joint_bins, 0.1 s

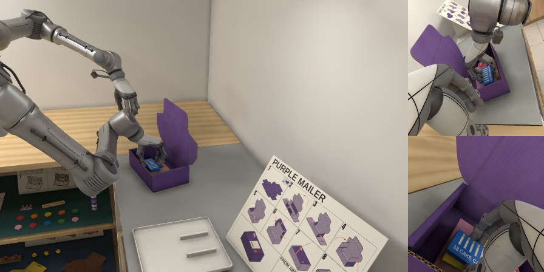R joints 38 6 -64 83 1 -78 72, 604 91 39, 0 0 -100, 100 6 0, 37, tips 14 24 134, 25 77 135, 7 77 135, -11 76 131. L joints 57 77 -74 112 103 -38 -37, 570 298 176, 0 0 -100, -31 95 0, 28, tips 15 -28 134, 25 -73 135, 7 -73 135, -11 -73 132. Torso joints 834. Base. Camera 130 -1231 817, 43 80 -43, 89 -46 3

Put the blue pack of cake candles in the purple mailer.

128 128 128 128 128 128 128 54 128 124 129 129 131 129 129 129 128 128 128 128 128 127 129 127 130 126 125 81 127 131 128 128 125 128 128 125 127 128 125 128 128 128 128 128
